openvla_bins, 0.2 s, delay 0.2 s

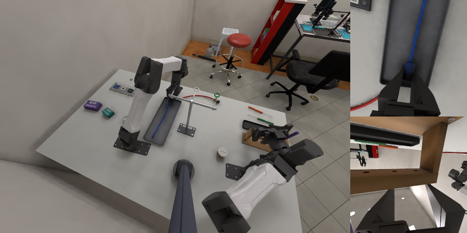R 426 56 582, 2 -75 67, -97 15 20, 75. L -28 -89 776, -14 74 66, -94 -31 16, 21. Camera 1432, 0 -54 -84

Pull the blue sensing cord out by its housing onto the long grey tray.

128 128 128 128 128 128 255 128 128 128 127 128 128 37
